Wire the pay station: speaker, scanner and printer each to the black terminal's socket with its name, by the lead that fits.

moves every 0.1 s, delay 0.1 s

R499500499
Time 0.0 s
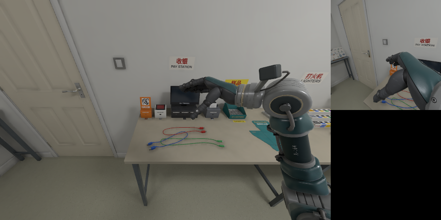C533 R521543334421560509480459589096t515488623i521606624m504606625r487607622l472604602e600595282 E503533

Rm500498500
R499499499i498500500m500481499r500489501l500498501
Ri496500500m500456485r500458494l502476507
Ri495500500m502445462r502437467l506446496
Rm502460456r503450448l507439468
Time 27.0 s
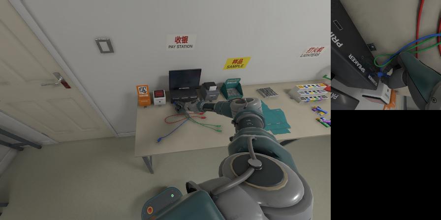C551 R524670410434510574502599489000t515537624i516557625m507545563r490543556l478542551e580586320 E473551

R504498502i502490497r500500501
R505498502t501511496i502489496
R506498502500501501500t502512496i502487496r500501500
R507498502t502514495i502485495
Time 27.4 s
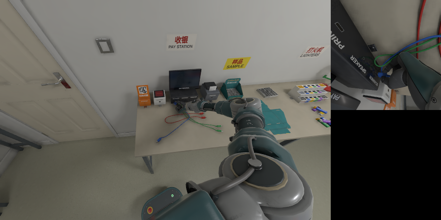C551 R525670410434510574501599488000t514538624i516558626m507545563r490543557l478542551e580586320 E473551

R505498503499501501500t503515495i503483494m500500499
R502497503t503517494i503482493
Ri503482493
hold
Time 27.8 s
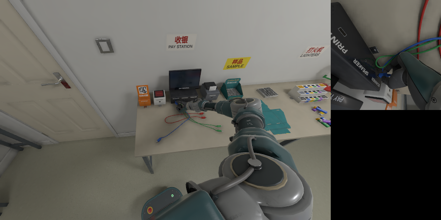C551 R527670411434510575500599486000t512539624i516557626m507545563r490543556l478542551e580586320 E473551

hold
hold
hold
hold
hold
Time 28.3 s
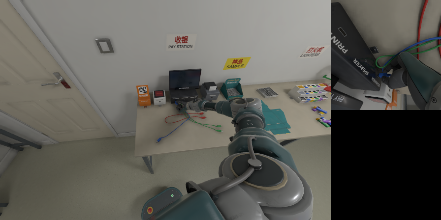C551 R527670411434510575500599486000t512539624i516557626m507545563r490543556l478542551e580586320 E473551

hold
hold
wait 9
Rt504514495i503484494
R499498499501501500500t504512496i502486495
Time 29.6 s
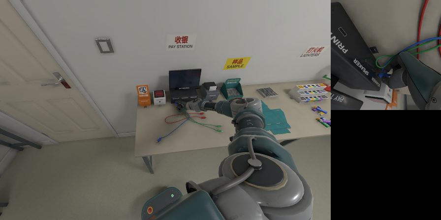C551 R527670411434510575500599486000t512539624i516557626m507545562r490543556l478542551e580586320 E473551

R498498499501506499500t504510497i502488496
R498498499502513498500i502489496
R497498499503516498500t503509497
R497498499503517498500i502490497
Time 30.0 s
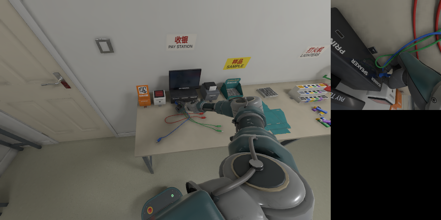C551 R527670411444510582500599488000t513538624i516558626m507545563r490543556l478542551e580584320 E473551

R497498499503517497500t503508498
R497499499502516497500
R498499499501510498500i501490497m500500501
Rr500499500
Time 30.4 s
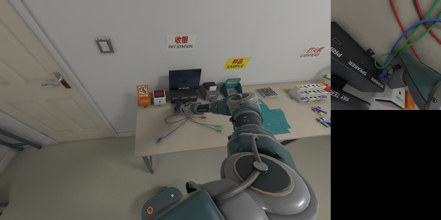C551 R526670411464509593501600491000t514538624i516558626m507545562r490543556l478542551e577583323 E473551

hold
Rt502508498l501500501
Rt502511497i502487496m500500501r500500501
R500498503500500502500t503522491i504477490m500499502r500500502l501499502
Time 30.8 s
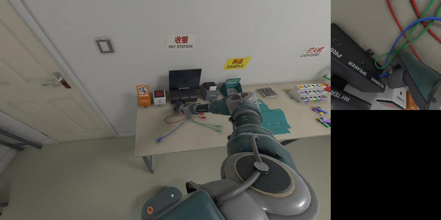C551 R527670411465509593501600491000t514538624i516558626m507545563r490543556l478542551e577582323 E473551

R500497506499501504500t506534483i507466481r500500501l500499501
R500496508498501505500t506535481i507464479m499500500r500500499
R500495510499501505500m500501499l500501499
R501495512499500505500m500501498
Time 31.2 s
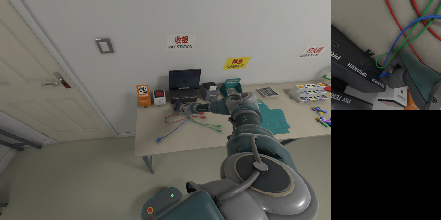C551 R526670412465510593496599488000t512540623i516557626m506545564r490543557l478541553e576583324 E473551

R502495514500500504500l500501499
R502494514501501502500r499501499
R501494512
R499493511
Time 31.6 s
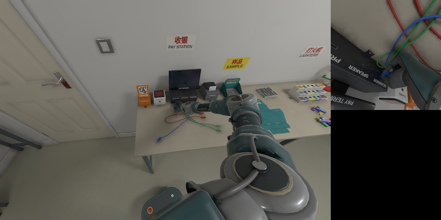C551 R527670414465510593491599486000t509543622i516559626m507546563r490543556l478542551e577584324 E473551

R497493511
R495494511
R494495511
R494496511
